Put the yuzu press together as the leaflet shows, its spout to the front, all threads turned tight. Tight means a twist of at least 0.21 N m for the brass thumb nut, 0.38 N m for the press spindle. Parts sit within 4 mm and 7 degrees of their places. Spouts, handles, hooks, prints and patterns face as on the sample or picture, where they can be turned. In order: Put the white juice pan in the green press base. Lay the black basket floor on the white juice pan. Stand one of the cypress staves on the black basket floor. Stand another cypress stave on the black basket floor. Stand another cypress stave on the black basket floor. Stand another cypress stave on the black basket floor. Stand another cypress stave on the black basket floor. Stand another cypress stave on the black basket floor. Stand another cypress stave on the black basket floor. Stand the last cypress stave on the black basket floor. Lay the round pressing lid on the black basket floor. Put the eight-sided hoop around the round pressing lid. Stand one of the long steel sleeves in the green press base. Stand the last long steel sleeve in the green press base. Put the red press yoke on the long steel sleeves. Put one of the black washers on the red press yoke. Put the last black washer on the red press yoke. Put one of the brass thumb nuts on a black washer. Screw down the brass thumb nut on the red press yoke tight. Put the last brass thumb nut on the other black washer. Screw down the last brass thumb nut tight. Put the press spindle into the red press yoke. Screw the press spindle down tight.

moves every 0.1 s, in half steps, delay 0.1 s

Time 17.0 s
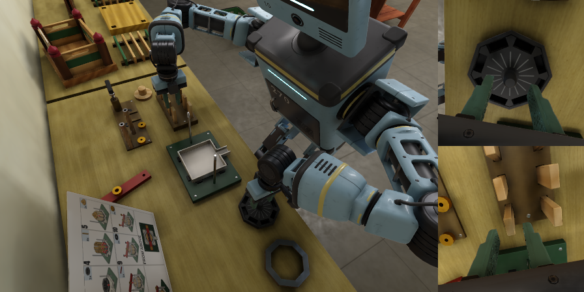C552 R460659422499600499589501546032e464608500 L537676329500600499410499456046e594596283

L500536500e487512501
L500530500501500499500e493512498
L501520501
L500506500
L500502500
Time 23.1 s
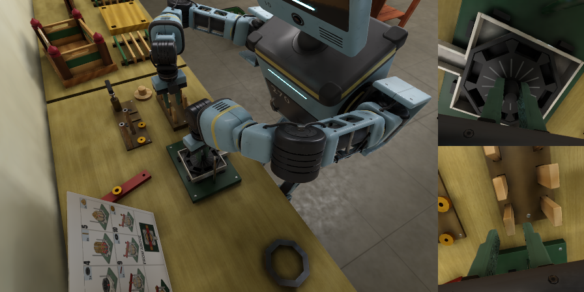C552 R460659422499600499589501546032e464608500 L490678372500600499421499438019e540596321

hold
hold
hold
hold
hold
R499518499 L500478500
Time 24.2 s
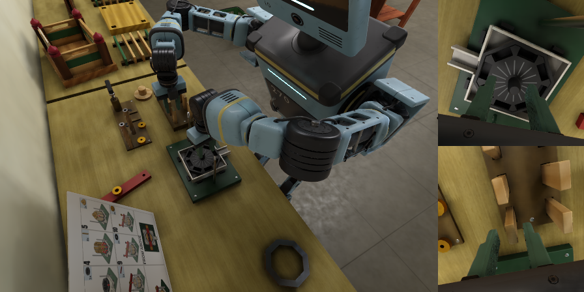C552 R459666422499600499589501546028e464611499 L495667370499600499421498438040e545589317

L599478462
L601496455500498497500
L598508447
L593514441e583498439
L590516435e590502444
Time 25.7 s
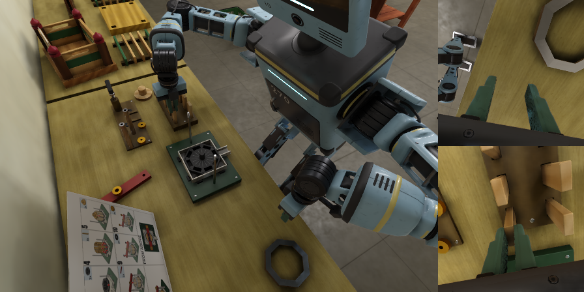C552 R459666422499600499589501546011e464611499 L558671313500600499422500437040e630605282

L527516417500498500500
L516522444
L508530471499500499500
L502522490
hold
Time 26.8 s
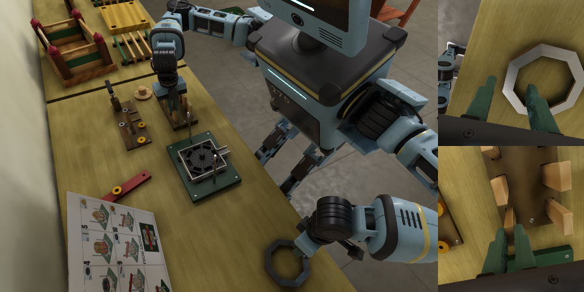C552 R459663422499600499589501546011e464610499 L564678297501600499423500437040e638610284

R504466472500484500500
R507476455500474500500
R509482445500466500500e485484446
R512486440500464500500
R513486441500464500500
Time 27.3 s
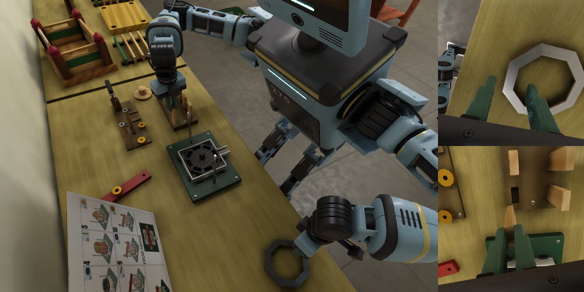C552 R460656413499600499579501561011e461607491 L564678297501600499423500437040e638610284

R516488444500464500500
R517488445499464501500
R520486446499464501500
R523486446500462500500
R524486447500462500500e499490446
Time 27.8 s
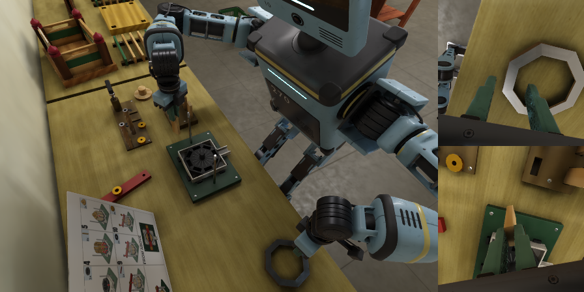C552 R465652396499600499551502586011e458605472 L564678297501600499423500437040e638610284

R524488450500464500500e502488446
R527486450500464500500e503488451
R529484451499464501500
R533488453499464501500
R534488454500464500500
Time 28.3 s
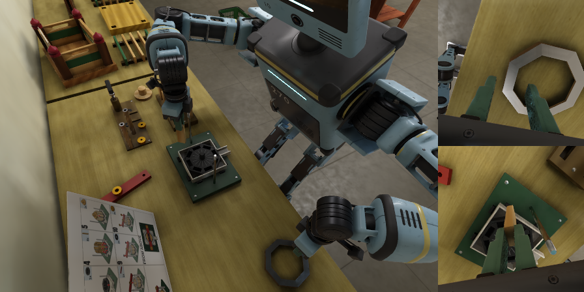C552 R473648383499600499519502598011e459602457 L564678297501600499423500437040e638610284

R537492455500464500500
R538494456499464499500
R541498459500464500500
R542498460500462500500e514494454
R545500461500462500500e517492451
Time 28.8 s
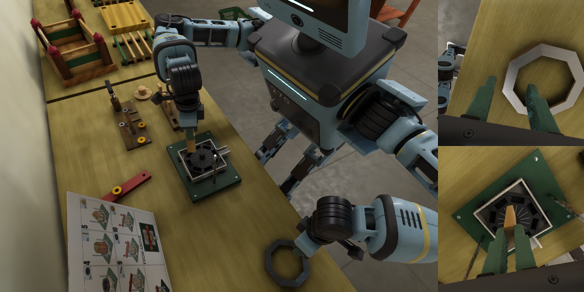C552 R483647371499600499484501599011e462602444 L564678297501600499423500437040e638610284

R547504462499464501500
R544518468499468501500
R536528474499474499500
R522536485499484499500
R510536493
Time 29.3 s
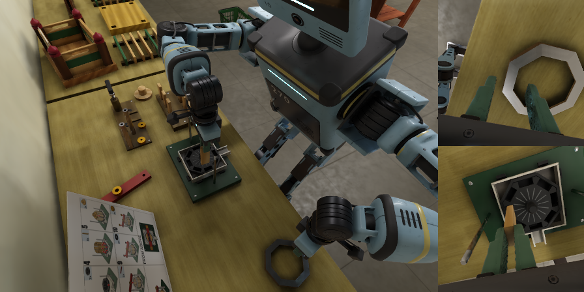C552 R494651362500600498456502590011e466604434 L564678297501600499423500437040e638610284

R503522497500498500500
hold
hold
hold
R500502503
R501506504
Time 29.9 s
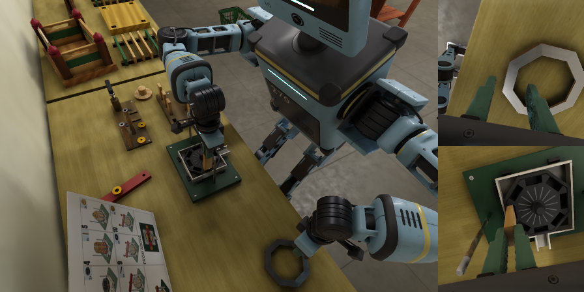C552 R495655361500600498455502589011e465606434 L564678297501600499423500437040e638610284

R501510504500500497500
R500510503
R499510501
R500512500
R500512500
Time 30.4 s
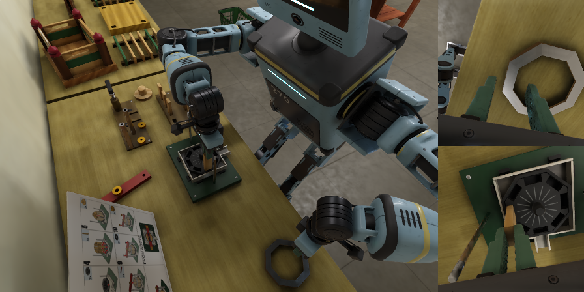C552 R494657362501600498455502589011e465608435 L564678297501600499423500437040e638610284

R500512500
R500512500
R501510499
R501508499
hold
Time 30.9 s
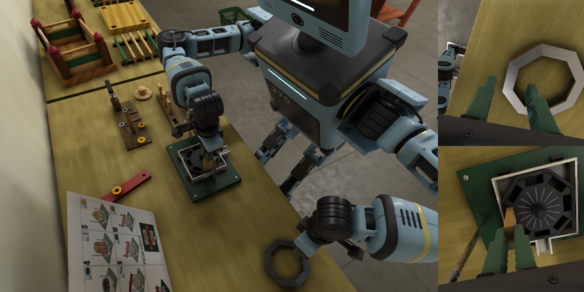C552 R495660362501600498455502589011e465609434 L564678297501600499423500437040e638610284

hold
hold
R500500500500500500513
hold
hold
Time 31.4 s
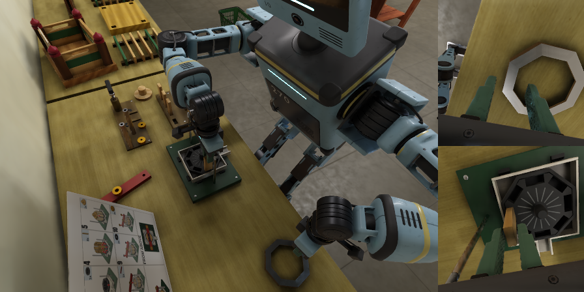C552 R495661362501600498455502589024e465609434 L564678297501600499423500437040e638610284

hold
hold
hold
hold
hold
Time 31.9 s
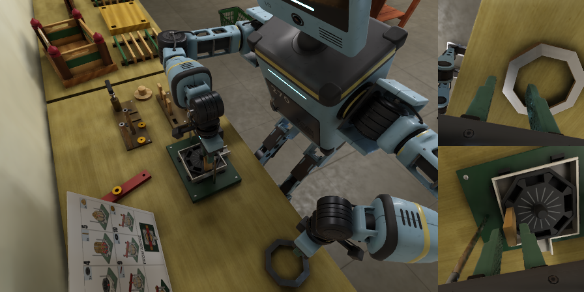C552 R495661362501600498455502589024e465609434 L564678297501600499423500437040e638610284

R499482501e500486503
R498466504500504500508e500474506
R499468517500512500500
R503482533500520500500
R503492547500528500500 L500500500
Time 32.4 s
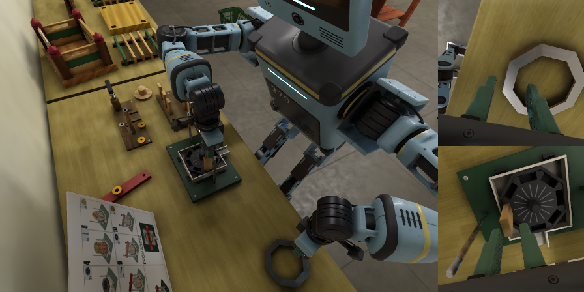C552 R495655365501600498460502592024e465606436 L564678297501600499423500437040e638609284

R504498557501532499500
R502500561501536499500
R499500561501536499500
R497500558501536499500
R494500558503536500500e488492555
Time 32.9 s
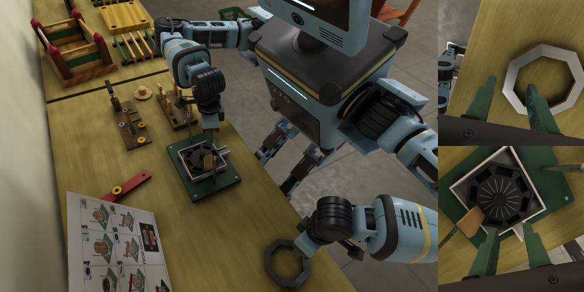C552 R495655380501600498491502600032e461605448 L564678297501600499423500437040e638609284

R494500558501536501500e491490555
R492500556500536500500e492498556
R490500556501536499500e495496556
R487502556501536499500
R485500555500536500500
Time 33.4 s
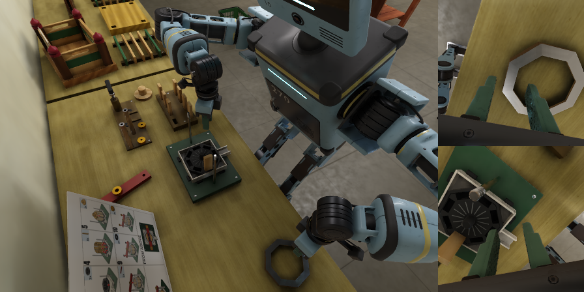C552 R493655397500600498528502596032e458604467 L564678297501600499423500437040e638609284

R483502555500536500500
R478500553503536500500
R476500553503536500500
R474500551501536499500
R471502551500536500500
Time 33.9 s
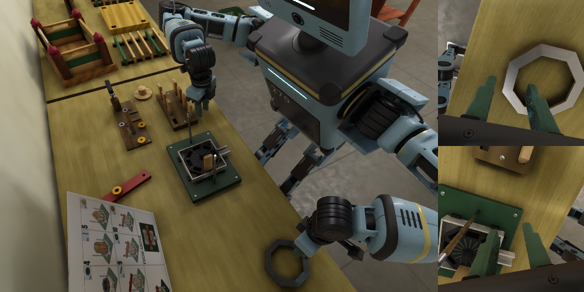C552 R487655411500600498558501581032e460605484 L564678297501600499423500437040e638609284

R471502551500534500500
R469500548500534500500
R466500548501536501500
R464502547501536501500e521502557
R467502541501532499500e521498552
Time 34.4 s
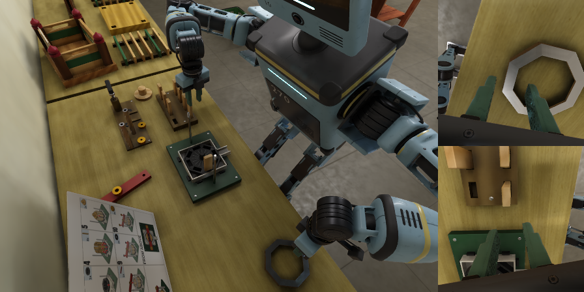C552 R479655423499600499580502560032e464607498 L564678297501600499423500437040e638609284

R473504536501526499500
R482516522500516500500
R493528510500508500500
R497518503
hold
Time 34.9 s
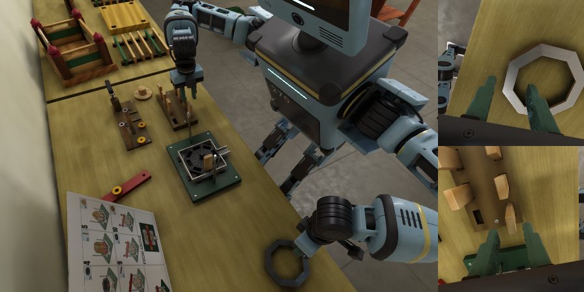C552 R474659430500600499589501545032e468609507 L564678297501600499423500437040e638609284

R500500500
hold
R500504500
R500518500
R500534500
R500536500
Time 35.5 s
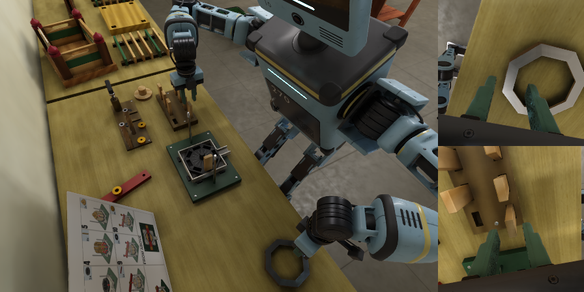C552 R474663430500600499589501546032e468610508 L564678297501600499423500437040e638609284

R500528500
R500514500
hold
hold
R499498499501500501468
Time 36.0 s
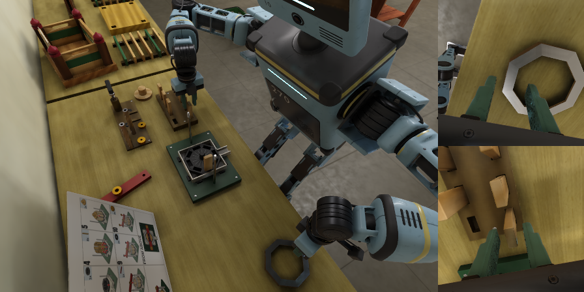C552 R474667430500600499589501546032e468612508 L564678297501600499423500437040e638609284

hold
R500500500500500500500
hold
hold
hold
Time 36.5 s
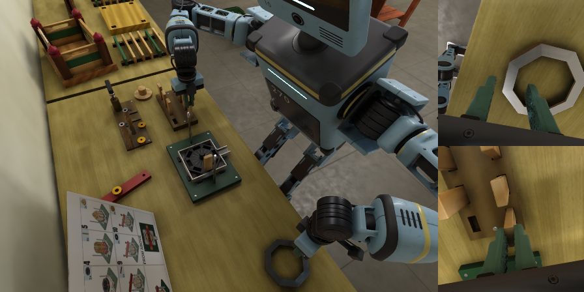C552 R474667430499600499589501546011e468612507 L564678297501600499423500437040e638609284

R500482500
R502462496500498500500
R514452476500492500500
R526452454500484500500
R536458433500478500500e470470421
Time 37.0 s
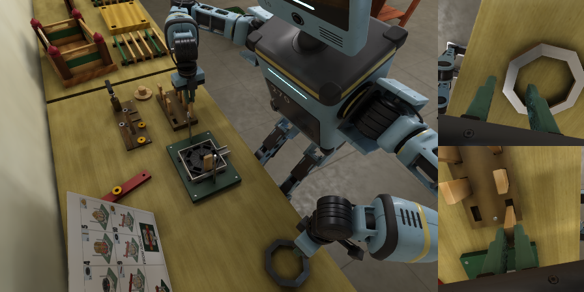C552 R477657425499600499586501551011e465608502 L564678297501600499423500437040e638609284

R543462417500472500500e470466400
R541464409500468500500e474468390
R536462404500468500500e483472390
R527464403499468499500e492474392
R522464403499468499500
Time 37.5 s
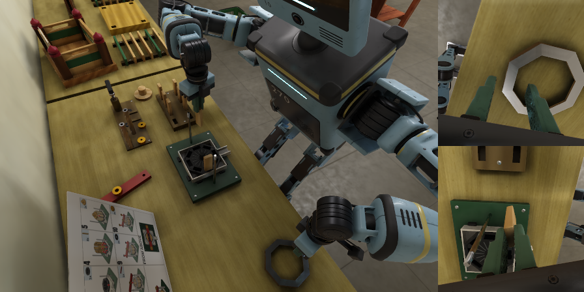C552 R486648403499600499571501571011e459601479 L564678297501600499423500437040e638609284

R513462400497468500500
R506464398499468501500
R499464400499468501500
R493466402499468501500
R488478410499472501500e525486424
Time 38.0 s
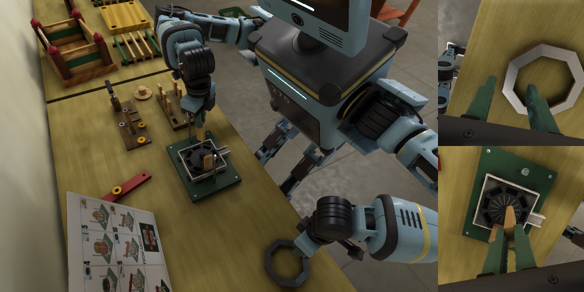C552 R488638377500600499546501589011e461596451 L564678297501600499423500437040e638610284

R484492422499476501500
R486516447499484501500
R491536470500492500500
R496548490
R499548499
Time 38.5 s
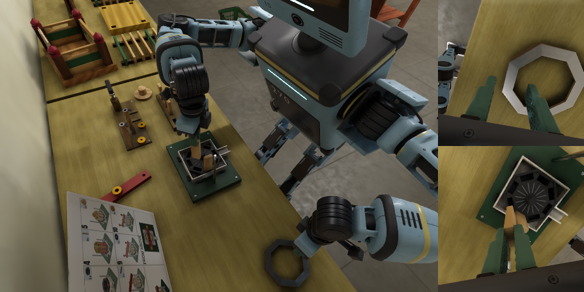C552 R485641361500600499531501595011e466597436 L564678297501600499423500437040e638610284

R500550503
R499548501
R500544500e496520504
R500536500e497514503
R500522500e499508501
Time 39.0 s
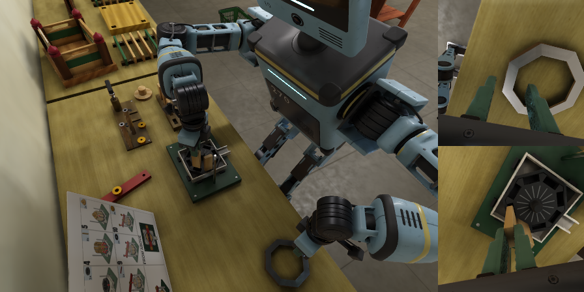C552 R485654361500600499532501595011e465604436 L564678297501600499423500437040e638610284

Re500502500
hold
hold
R501502501
R501504501499498499500
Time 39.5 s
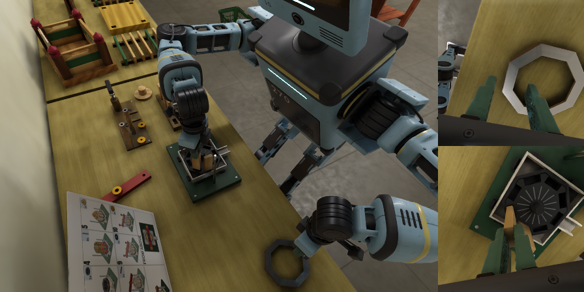C552 R485655361500600499532501595011e465605436 L564678297501600499423500437040e638609284

R500508500
R500512500
R500512500
R500512500
R500510500
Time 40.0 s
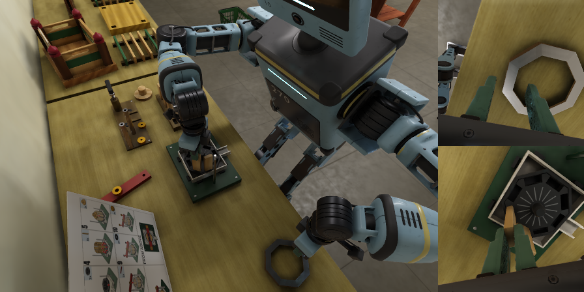C552 R485658361501600498531501595011e464606437 L564678297501600499423500437040e638609284

R501510499
R500510497
R499512499
R500512500
hold
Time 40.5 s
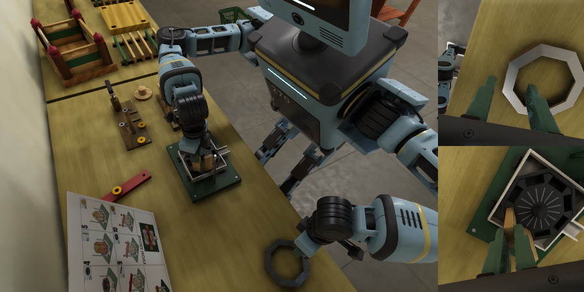C552 R485661361501600498531501595011e464608436 L564678297501600499423500437040e638609284

hold
R500504500
hold
R500502500
R500502500500502500513
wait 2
